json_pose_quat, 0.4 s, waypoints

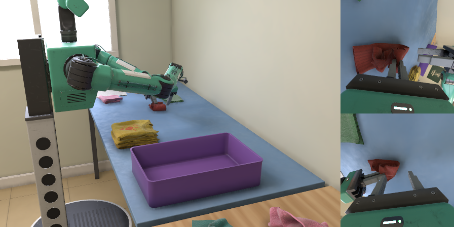R 587 223 80, -22 29 -93, 19 -93 -33, 62. L 548 296 44, 12 -79 -60, 9 -59 80, 8. Base. Camera -58 -1732 740, 31 89 -34, 94 -33 -2
{"right": {"position": [0.587, 0.223, 0.080], "rotation": [0.158, -0.977, -0.111, 0.094], "gripper": 0.062}, "left": {"position": [0.548, 0.296, 0.044], "rotation": [0.447, 0.891, 0.067, 0.033], "gripper": 0.008}, "base": [0.000, 0.000, 0.000]}

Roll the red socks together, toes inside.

{"right": {"position": [0.584, 0.240, 0.066], "rotation": [0.162, -0.982, -0.053, 0.078]}, "left": {"rotation": [0.448, 0.891, 0.067, 0.033], "gripper": 0.006}}
